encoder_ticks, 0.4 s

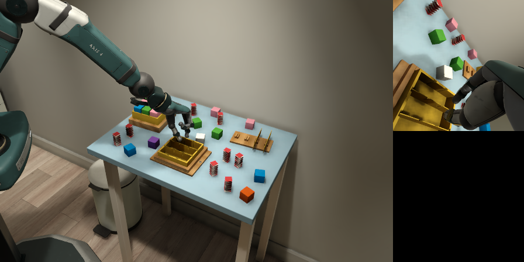R joints -4 29 111 0 -31, 633 32 85, 14 -30 -94, 88 47 -2, 5, tips 15 32 125, 15 62 126, 6 43 74. Torso joints 555. Base. Camera 460 -831 743, 20 78 -59, 97 -23 2
2006,2378,3314,2046,1697,5,15,32,125,15,62,126,6,43,74,555,0,0,2048

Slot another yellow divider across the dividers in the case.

2044,2369,3292,2094,1862,5,15,32,125,15,62,126,6,43,74,555,0,0,2048
